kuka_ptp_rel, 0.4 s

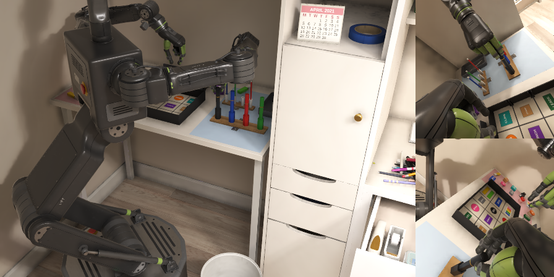R joints 94 15 -101 70 -45 76 96, 457 16 140, -1 0 -100, -65 76 1, 8, tips 15 36 124, 24 59 125, 6 57 125, -11 43 56, -22 42 51. L joints 56 75 -45 132 86 -67 9, 376 222 193, 0 -1 -100, -71 70 -1, 7, tips 15 -31 125, 15 -63 125, 6 -43 75, -10 -40 66, -22 -39 60. Torso joints 348. Base. Camera -402 -1419 1006, 41 73 -55, 87 -49 0

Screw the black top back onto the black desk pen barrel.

R: PTP_REL {A1 -1.51, A2 -15.40, A3 0.30, A4 -20.65, A5 -4.29, A6 27.30, A7 -35.46}
R: GRIP(21.3)
R: SET_thumb({thumb_x 0.1, thumb_y -11.0, thumb_z 1.3})
R: SET_index({index_x 0.1, index_y 8.9, index_z 1.0})
R: SET_middle({middle_x 0.1, middle_y 9.3, middle_z 0.9})
R: SET_ring({ring_x 0.2, ring_y -2.3, ring_z 4.4})
R: SET_little({little_x -0.8, little_y -1.1, little_z 3.2})
L: PTP_REL {A1 -0.03, A2 0.08, A3 0.02, A4 0.02, A5 0.05, A6 0.06, A7 -0.05}
L: GRIP(7.7)
